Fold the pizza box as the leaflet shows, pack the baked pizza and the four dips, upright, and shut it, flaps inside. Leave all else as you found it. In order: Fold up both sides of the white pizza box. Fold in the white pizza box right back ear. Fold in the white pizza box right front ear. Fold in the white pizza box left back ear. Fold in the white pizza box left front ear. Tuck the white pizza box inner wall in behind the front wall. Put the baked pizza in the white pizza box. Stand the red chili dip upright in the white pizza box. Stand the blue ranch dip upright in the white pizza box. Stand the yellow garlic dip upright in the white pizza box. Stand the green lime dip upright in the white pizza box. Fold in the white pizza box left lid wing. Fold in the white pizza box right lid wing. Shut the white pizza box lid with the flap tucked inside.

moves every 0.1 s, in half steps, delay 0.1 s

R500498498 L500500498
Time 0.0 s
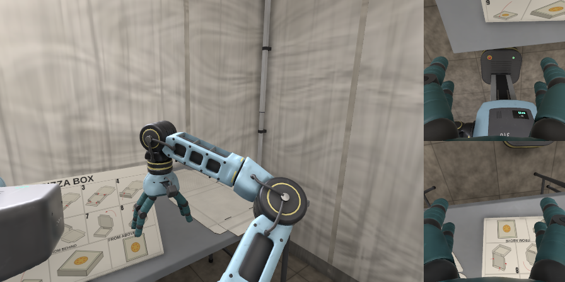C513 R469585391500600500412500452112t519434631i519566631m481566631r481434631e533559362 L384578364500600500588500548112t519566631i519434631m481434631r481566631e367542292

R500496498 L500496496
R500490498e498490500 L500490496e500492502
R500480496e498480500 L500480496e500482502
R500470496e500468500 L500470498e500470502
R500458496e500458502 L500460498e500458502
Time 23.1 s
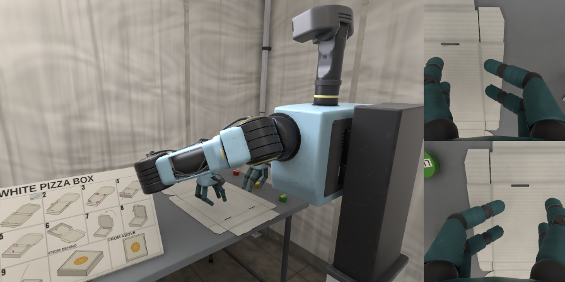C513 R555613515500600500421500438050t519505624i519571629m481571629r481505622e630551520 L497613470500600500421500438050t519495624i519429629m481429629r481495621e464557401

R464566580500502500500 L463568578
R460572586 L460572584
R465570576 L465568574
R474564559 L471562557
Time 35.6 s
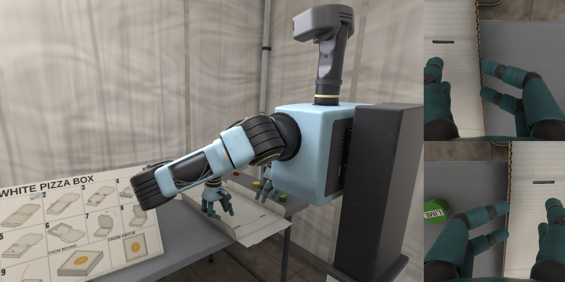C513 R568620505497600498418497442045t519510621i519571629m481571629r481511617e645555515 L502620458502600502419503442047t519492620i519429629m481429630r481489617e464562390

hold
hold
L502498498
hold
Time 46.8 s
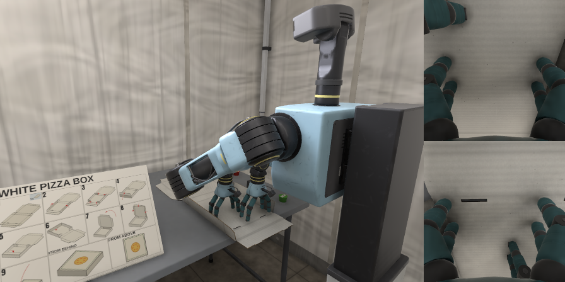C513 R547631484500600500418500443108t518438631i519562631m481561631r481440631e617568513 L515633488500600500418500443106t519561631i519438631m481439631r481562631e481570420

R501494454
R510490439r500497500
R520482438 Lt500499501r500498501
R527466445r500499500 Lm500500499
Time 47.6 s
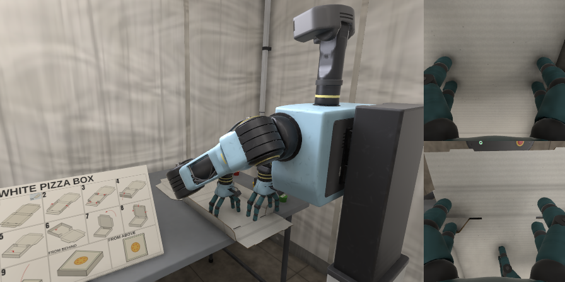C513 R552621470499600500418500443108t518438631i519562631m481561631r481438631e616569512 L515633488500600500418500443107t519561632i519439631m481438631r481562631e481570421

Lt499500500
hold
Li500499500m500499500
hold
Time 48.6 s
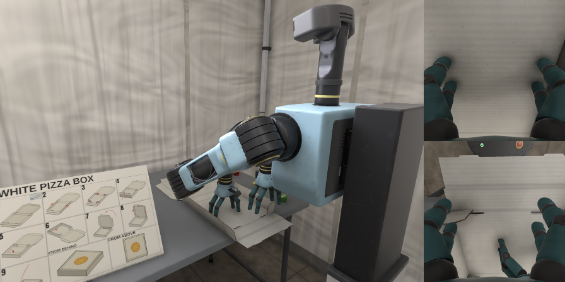C513 R553615469500600500418500443108t518438631i519562631m481561631r481438631e615567513 L515633488500600500418500443108t518562630i519438631m481438631r481562631e480570420

R500500500
Lt500501501
hold
hold
R479494528 L494464505
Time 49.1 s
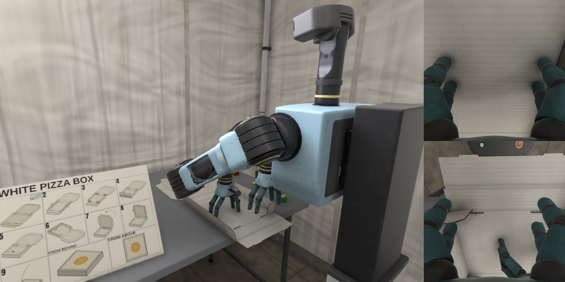C513 R553615469500600500418500443108t518438631i519562631m481561631r481438631e615567513 L515633488500600500418500443108t518562631i519438631m481438631r481562631e481570421

R459488556 L487422513t501500500
R447488576 L474396527504500500500r500499501
R449492577 L462398540506500503500r500501500
R461502570 L441428556511500507500t500500499r500502499e488454525
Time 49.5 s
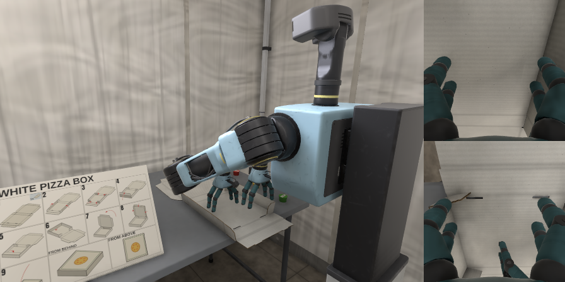C513 R547613478501600499418500443108t518438631i519562631m481561631r481438631e614565514 L512622491500600501418501443109t519562632i519438631m481437631r481560632e479567421

R468512563 L423458572515500511500
R474520561 L408480583517500514500t499500500
R476522559 L400490588519500514500
R478522558 L398492590522500516500
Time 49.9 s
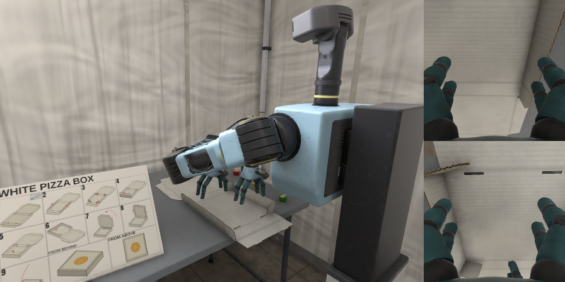C513 R541615489501600499418500443108t518438631i519562631m481561631r481438631e613563515 L499615503495599509418500443109t519562631i519438631m481437631r481562631e478560425

R479524556502498502500e494490505 L398492590522500516500
R479524554 L400494586522500516500
R481528552 L408500581522500516500
R486542538 L429524559517500512500
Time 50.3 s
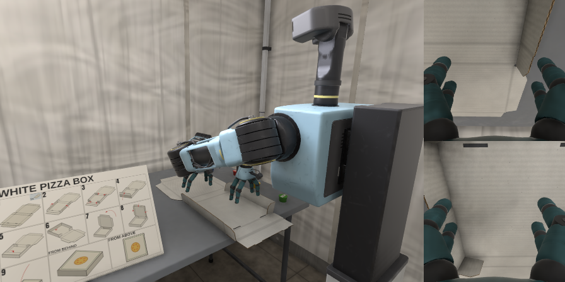C513 R537619499500600500418500442108t518438631i519562631m481561631r481438631e612562515 L483614519487597519418500443109t518562631i519438631m481437631r481562631e481557431

R490558523 L455552537513500509500
R497572508 L479574516
R500574502 L492582505
R502554498 L500562498
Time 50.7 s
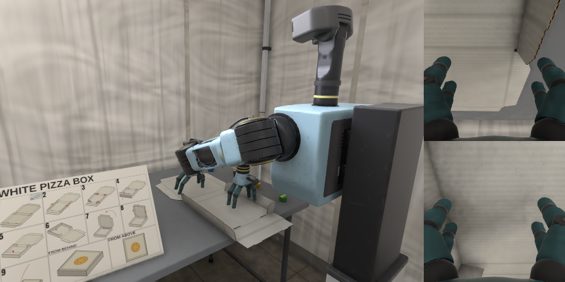C513 R535629503500600500419500442108t518438631i519562631m481561631r481438631e611564514 L475622526483595525418501443109t518562631i519438631m481437631r481562631e486557436

R502530498
hold
hold
Ri500499500m500501500
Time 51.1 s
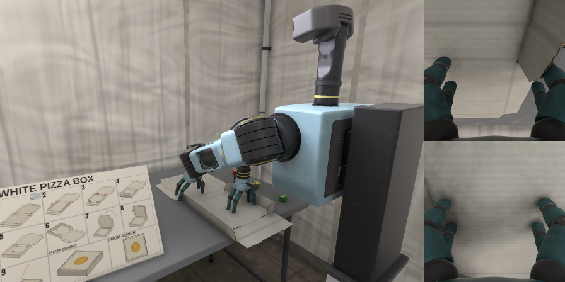C513 R536634503500600500418500442108t518438631i519563631m481562631r481438631e610567513 L475628525483595526418501443109t518562631i519438631m481437631r481562631e489560436

hold
hold
Rr500501501 L518498518
Rt501500500 L538496536498498502500
L560496540
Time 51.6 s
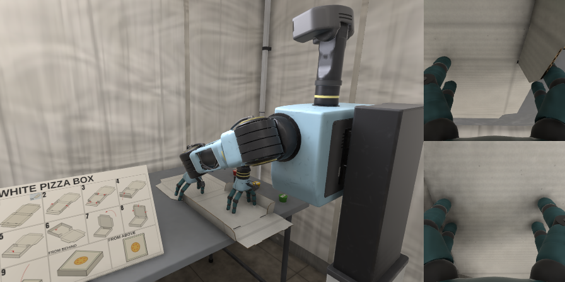C513 R535634503500600500418500442108t518438631i519562631m481562631r481437631e610567513 L475629526483595526418501443109t518562631i519438631m481437631r481562631e490560437

Rm500501499 L573498531
R502506498 L577498508m500501500
Rr500502500 L575500487500500500500e489512487
L567504465t501499500
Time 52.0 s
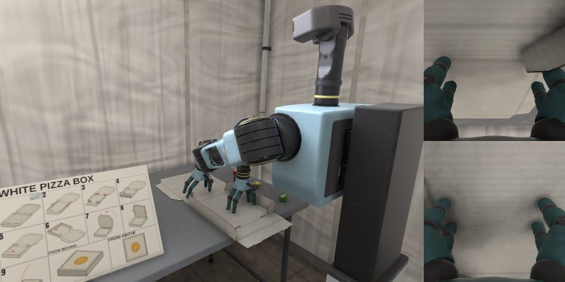C513 R535634503500600500419500442108t519438631i519562631m481562631r481437631e610567513 L486628532482595525418499442109t518563631i519438631m481438631r481562631e499558443

Rt500501501m500501500 L557506446
L538508436t501499500
Rr500502501 L520506434
Rm500501500 L504506435
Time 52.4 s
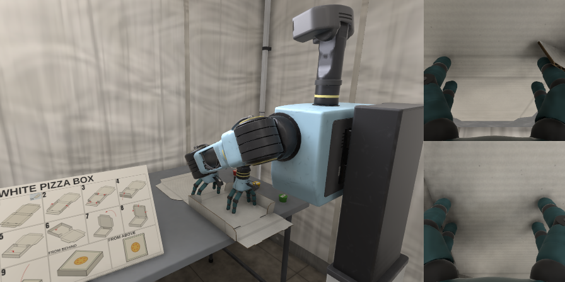C513 R535634503500600500418500442108t519438631i519562631m481562631r481438631e610566513 L495629525481595525418499442108t519562631i519438631m481438631r481562631e492562437

L494506440
L492504459
Rt499501500i500499501 L494502477t500500499
hold
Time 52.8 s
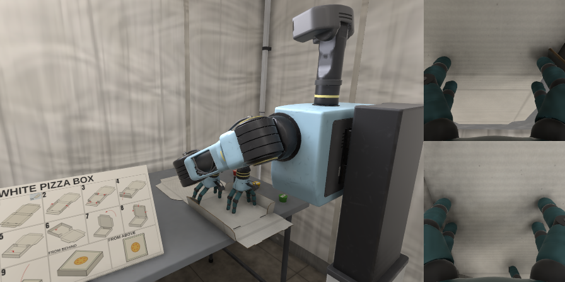C513 R535634503500600500418500442108t519438631i519562631m481562631r481438631e610566513 L495630515482595525418500442108t519561631i519438631m481439631r481562631e484565429

Lt499501499
Rt500501500 Lt499502500
hold
Ri500498500m500501500 Lt500502500
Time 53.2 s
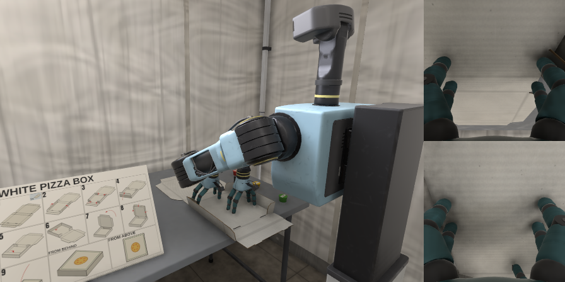C513 R536634503500600500418500442108t518438631i519563631m481562631r481438631e610566513 L495630514482595525418500442107t518561631i519438631m481439631r481562631e483565428

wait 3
Rr500502501
Ri500498501
hold
L500500504
L507498525
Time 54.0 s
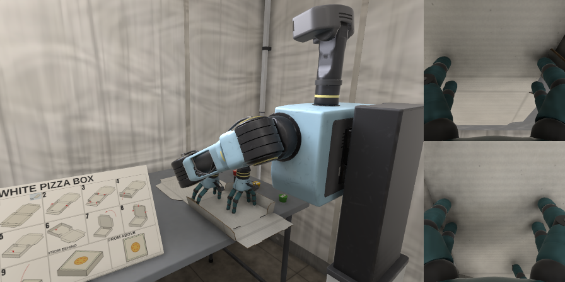C513 R535634503500600500418500442108t518438631i519562631m481562631r481438631e610566513 L495630514482595525418500442108t518562631i519438631m481439631r481562631e483565428

L509494549
L503488566t500501500
L489482569
L478468560t500500501
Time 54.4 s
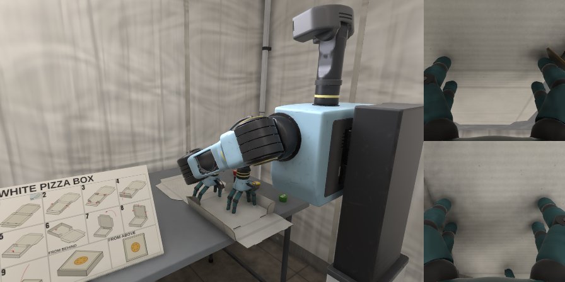C513 R535634503500600500418500442108t518438631i519562631m481562631r481438631e610566513 L496629521482595524418499442109t518563631i519438631m481439631r481562631e489563434

L475448549t500499500
Rt500501501r500503500 L477424532
L482410520
L489430509
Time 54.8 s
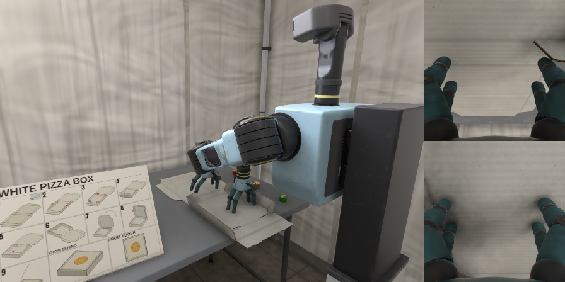C513 R535634503500600500418500442108t518438631i519562631m481562631r481438631e610566513 L492622530482595524418500442109t518562631i519438631m481439631r481562631e494558441

L494460503
hold
Rr500502501
Rt501501500
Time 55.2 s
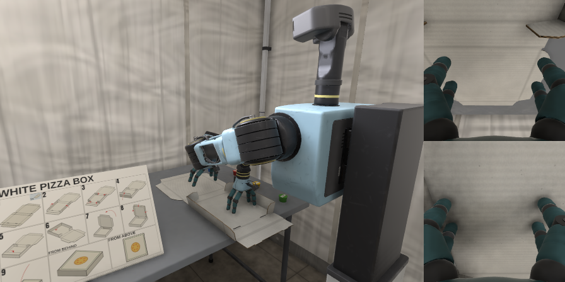C513 R535634503500600500418500442108t518438631i519562631m481562631r481439631e610566513 L491613531482595525418500442108t518562631i519438631m481439631r481562631e493554442

Ri500497501
L511500473498500498500e476504484
L533502426493500495500e445518455
L555504382491500493500e422528427
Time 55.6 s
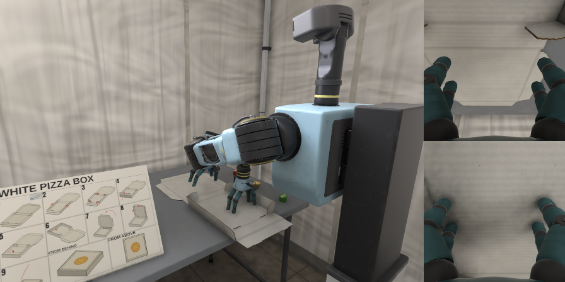C513 R535634503500600500419500442108t519438631i519562631m481562631r481438631e610566513 L492613529482595524418500442108t518562631i519438631m481439631r481562631e492555441

L566508353487500489500
Rt500501500r500501501 L571508344485500489500
L571508342483500488500
L573508344483500490500
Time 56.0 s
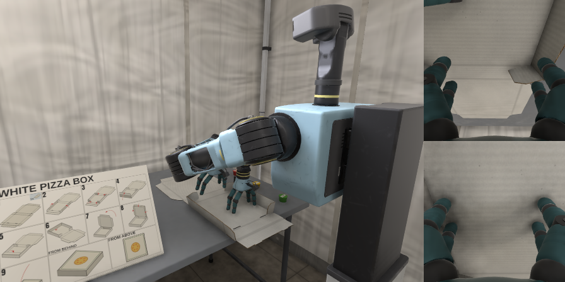C513 R535634503500600500419500442108t519438631i519562631m481562631r481438631e610566513 L502614507487597519418500442109t518562631i519438631m481439631r481562631e479560428

L571508344483500490500
Rt499501501 L573508342483502490500
L591516326479510486500i500498499e475522430
R505500487498498498500r500502501 L467490553507496505500
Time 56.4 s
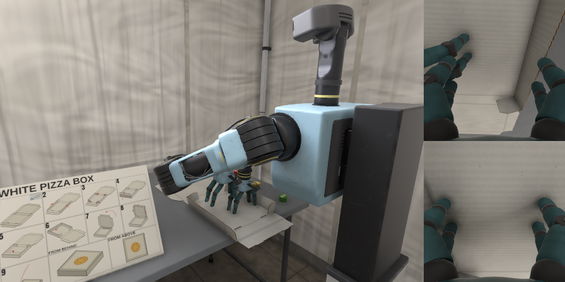C513 R536634503499600502419500441108t519438631i519562631m481563631r481438631e611566513 L513615481492599513420501440104t518562631i519442633m481439631r481562631e473564415

L437486611
hold
Rm500499500r500501500 Li500498499
Li500493498
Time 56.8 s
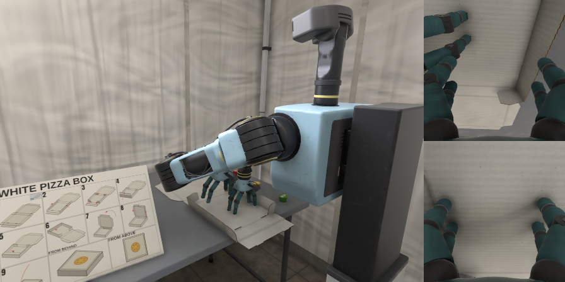C513 R536633502499600501420500440107t518438631i519562631m481562631r481439632e611567513 L507614492489598515421501438101t518562631i519445633m481439631r481562631e473563417

L493500491502500502500i500492497
R502506496t501501500 L471500475i500491497
R502508498i500499500m500501499 L467502451500500500500i500491497
L493504424496502496500i500497499
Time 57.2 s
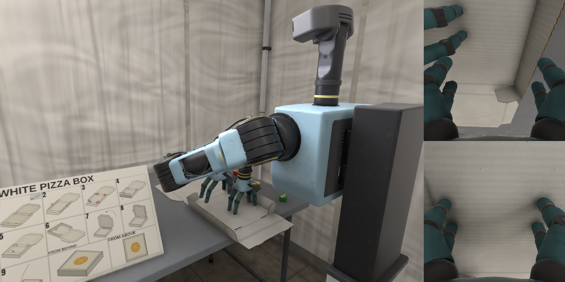C513 R536633501499600501420500440107t518438631i519561631m481562631r481438631e611567513 L504614490488598516421501438108t518562631i519438631m481439631r481562631e473563416

R502508498t501501500 L533508402491502495500i500501501
Rm500501500 L565510389487502493500
Rr500500499 L587512381485504491500
Ri500500501 L594512376485504489500
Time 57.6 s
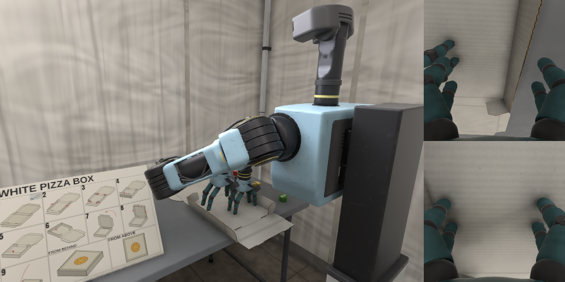C513 R536634501499600501420500440107t519438631i519561631m481562631r481438631e611567513 L509615474491599513421501439109t518562631i519437631m481439631r481562631e469564407

L596512376485504489500i500501500
L594512376485504491500
Rt500501501 L584520393485502491500
Rr500500501 L561542422
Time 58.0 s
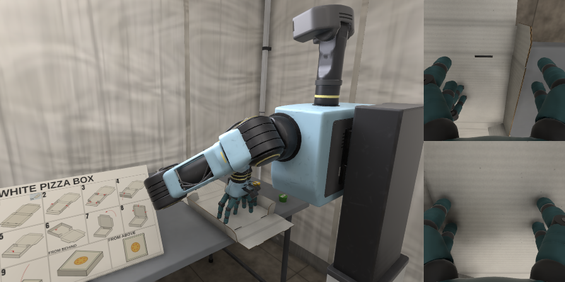C513 R536634502499600501420500440107t519438631i519561632m481562631r481438630e611567513 L525617454496600506419500441108t518562631i519438631m481439631r481562631e470568401

L536562454491502495500
Ri500501500 L518576478
L520568498e516518502
Ri500501499 L540542514
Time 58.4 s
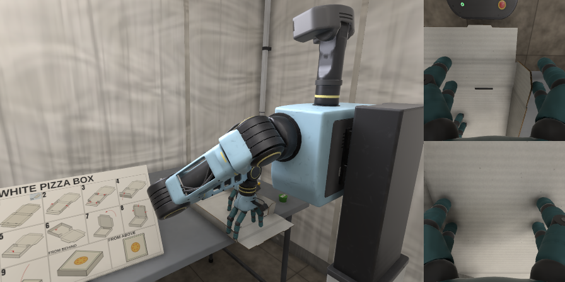C513 R536633501499600501420500440108t519438631i519561632m481562631r481438631e611567513 L531627446499600501419500441108t518562631i519439631m481439631r481562631e472573398

L553516533
Rr500501500 L557502553
L545498568r500498501
Rm500499500 L522500578
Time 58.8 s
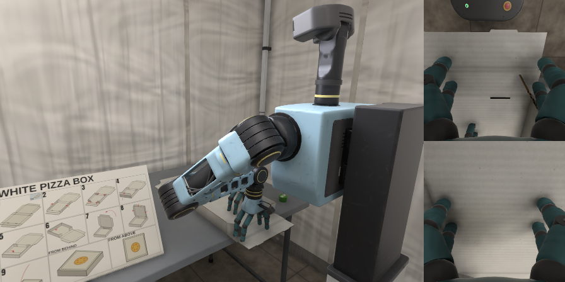C513 R536634501499600501420500440108t519438631i519561631m481563631r481438631e611567513 L538630452499600501419500441108t518562631i519439631m481439631r481563630e477577404

Rt500502500 L496500581r500497501
Ri500501500 L471502575502500500500
L454504561
Ri500501500m500499501 L442504544r500498501
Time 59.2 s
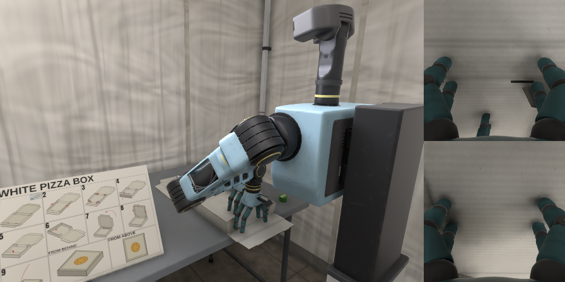C513 R536634502499600501420500440108t519438631i519562631m481563631r481438631e611567513 L538631465499600501419500441108t518562631i519439631m481439631r481561631e482577413

L446504525
L465502511
Lr500501500
Rt500501501
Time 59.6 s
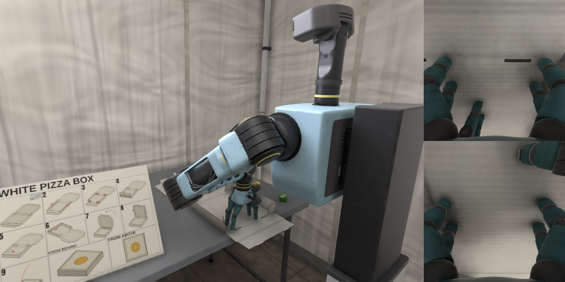C513 R536634502499600501420500440108t519438631i519562631m481563631r481438631e611567513 L530631470499600501419500441108t518562631i519439631m481439631r481559632e479575413

Lr500502499
Rm500498500 Lr500502499
L510498497
Rr500500501 L531496489r500503499
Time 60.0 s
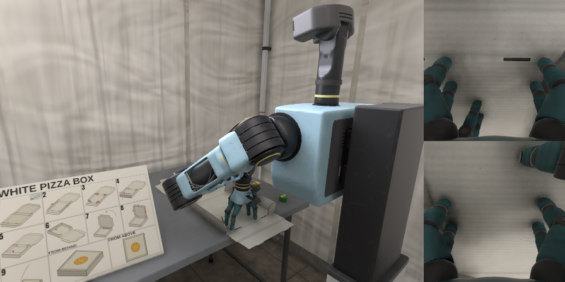C513 R536634502499600501420500440108t518438631i519562631m481562631r481438631e611567513 L530631470499600501419500441108t518562631i519439631m481439631r481560632e479574412

Rm500498501 L548494479
L555488464
L548478457
Rt501502501i500502500 L538460458r500501500
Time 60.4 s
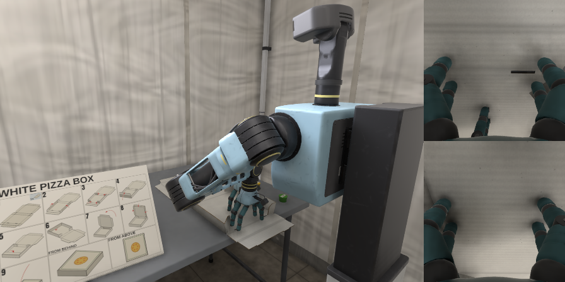C513 R536634501499600501420500440108t518438631i519562631m481562631r481438632e611567513 L537630466499600502419500441108t518562631i519439631m481439631r481562631e481576414

L527440465r500499500
L516420474r500499500e492480517
Rr500500499 L508424481e486472521
Rt500502500 L503448488e490476517
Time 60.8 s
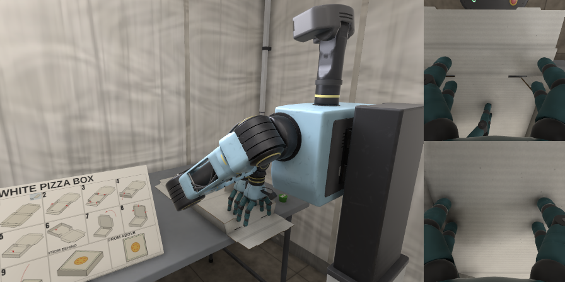C513 R536633502499600502420500439108t519438631i519562631m481562631r481438632e611566513 L541620461499600502419500441108t518562631i519439631m481439631r481561631e481576414

L501474494
hold
hold
hold
